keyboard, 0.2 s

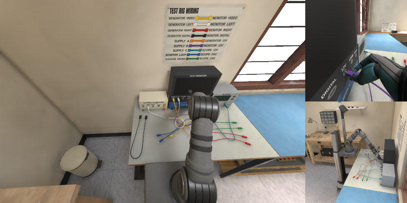R 358 584 602, -1 68 73, 100 0 2, 0, tips 11 31 104, 14 49 105, 6 36 58. Base. Head -3 45. Camera 718, 0 71 71, 100 0 0

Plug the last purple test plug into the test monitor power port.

> a1 thumb 1 0 -1 middle 0 0 -3
